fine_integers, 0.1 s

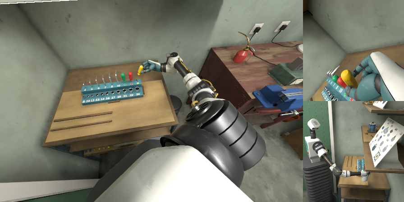R 532 -406 158, 22 96 -19, 98 -21 4, 10, tips 15 29 124, 15 64 125, 7 44 66, -10 41 59, -22 41 53. Base. Head -43 55. Camera 44 -55 658, 42 -38 -83, -68 -74 0
53191,-40565,15810,-15100,-12538,-12850,1038,1509,2906,12428,1506,6440,12504,691,4446,6631,-1006,4145,5931,-2158,4057,5338,0,0,0,-7451,9662

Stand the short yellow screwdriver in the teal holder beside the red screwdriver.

53049,-40682,15654,-15099,-12540,-12851,0,1532,3420,12335,1556,6024,12404,687,4452,6652,-1051,4193,5902,-2085,4052,5417,2,12,0,-7435,9641
